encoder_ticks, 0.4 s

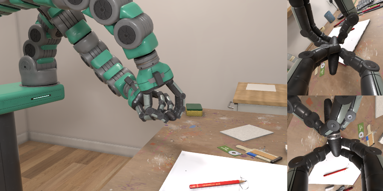R joints -2 22 -7 8 22 22 -39, 855 31 118, 25 32 -92, 62 68 40, 15, tips 0 -16 144, 12 17 146, -12 16 146. L joints 9 15 -28 29 4 -23 83, 816 55 115, 89 -39 -23, -43 -60 -68, 5, tips 0 14 145, 12 2 141, -12 -18 147. Camera 1177 -580 319, -54 81 -21, 83 55 -1
2031,2298,1973,2134,2294,2296,1599,15,0,-16,144,12,17,146,-12,16,146,2151,2221,1725,2379,2097,1787,2990,5,0,14,145,12,2,141,-12,-18,147

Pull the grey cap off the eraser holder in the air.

2034,2303,1975,2126,2287,2302,1602,0,0,9,131,12,-4,137,-12,-5,137,2149,2220,1725,2380,2098,1787,2991,0,0,-4,137,12,5,139,-12,6,136
